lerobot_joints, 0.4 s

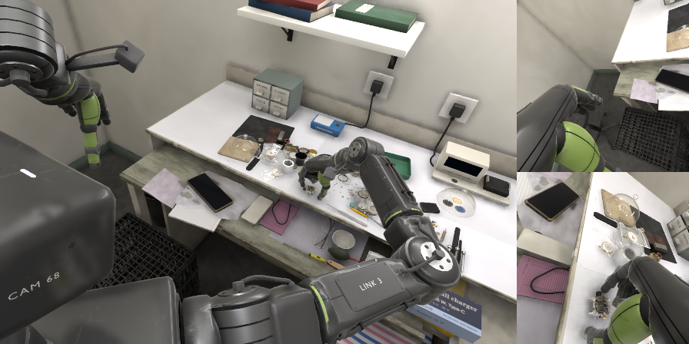R joints 35 82 -30 80 105 -64 -37, 458 -520 914, -1 2 -100, 89 46 0, 32, tips 15 14 124, 15 79 125, 7 44 75, -9 40 66, -22 39 59. L joints 137 12 -82 97 -79 98 -93, 359 -39 1223, 0 0 -100, -100 0 0, 96, tips 15 12 123, 21 -106 124, 4 -106 125, -13 -107 122, -28 -104 102. Torso joints 369. Camera -110 -171 1544, 71 -23 -67, -25 -97 7
{"right_j1.pos": 34.6, "right_j2.pos": 82.4, "right_j3.pos": -29.9, "right_j4.pos": 80.3, "right_j5.pos": 105.4, "right_j6.pos": -63.5, "right_j7.pos": -37.3, "right_grip.pos": 34, "right_thumb_x.pos": 14.8, "right_thumb_y.pos": 14.3, "right_thumb_z.pos": 124.2, "right_index_x.pos": 15.0, "right_index_y.pos": 79.2, "right_index_z.pos": 125.1, "right_middle_x.pos": 6.5, "right_middle_y.pos": 43.6, "right_middle_z.pos": 74.6, "right_ring_x.pos": -9.5, "right_ring_y.pos": 40.0, "right_ring_z.pos": 66.1, "right_little_x.pos": -21.6, "right_little_y.pos": 39.0, "right_little_z.pos": 59.3, "left_j1.pos": 137.0, "left_j2.pos": 12.1, "left_j3.pos": -82.1, "left_j4.pos": 97.2, "left_j5.pos": -79.0, "left_j6.pos": 98.5, "left_j7.pos": -93.3, "left_grip.pos": 100, "left_thumb_x.pos": 15.0, "left_thumb_y.pos": 12.0, "left_thumb_z.pos": 123.1, "left_index_x.pos": 21.1, "left_index_y.pos": -105.7, "left_index_z.pos": 124.2, "left_middle_x.pos": 4.0, "left_middle_y.pos": -106.2, "left_middle_z.pos": 125.3, "left_ring_x.pos": -12.5, "left_ring_y.pos": -106.9, "left_ring_z.pos": 121.5, "left_little_x.pos": -28.1, "left_little_y.pos": -104.4, "left_little_z.pos": 102.2, "t1.pos": 368.8}

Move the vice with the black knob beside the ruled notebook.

{"right_j1.pos": 35.3, "right_j2.pos": 81.5, "right_j3.pos": -29.8, "right_j4.pos": 79.4, "right_j5.pos": 104.6, "right_j6.pos": -64.3, "right_j7.pos": -37.5, "right_grip.pos": 31, "right_thumb_x.pos": 14.9, "right_thumb_y.pos": 16.9, "right_thumb_z.pos": 124.2, "right_index_x.pos": 15.0, "right_index_y.pos": 77.0, "right_index_z.pos": 125.1, "right_middle_x.pos": 6.5, "right_middle_y.pos": 43.6, "right_middle_z.pos": 74.6, "right_ring_x.pos": -9.5, "right_ring_y.pos": 40.0, "right_ring_z.pos": 66.2, "right_little_x.pos": -21.5, "right_little_y.pos": 39.0, "right_little_z.pos": 59.3, "left_j1.pos": 137.0, "left_j2.pos": 11.9, "left_j3.pos": -82.1, "left_j4.pos": 97.0, "left_j5.pos": -79.0, "left_j6.pos": 98.5, "left_j7.pos": -93.3, "left_grip.pos": 100, "left_thumb_x.pos": 15.0, "left_thumb_y.pos": 12.0, "left_thumb_z.pos": 123.1, "left_index_x.pos": 21.1, "left_index_y.pos": -105.7, "left_index_z.pos": 124.2, "left_middle_x.pos": 4.0, "left_middle_y.pos": -106.2, "left_middle_z.pos": 125.3, "left_ring_x.pos": -12.5, "left_ring_y.pos": -106.9, "left_ring_z.pos": 121.5, "left_little_x.pos": -28.1, "left_little_y.pos": -104.4, "left_little_z.pos": 102.2, "t1.pos": 368.7}
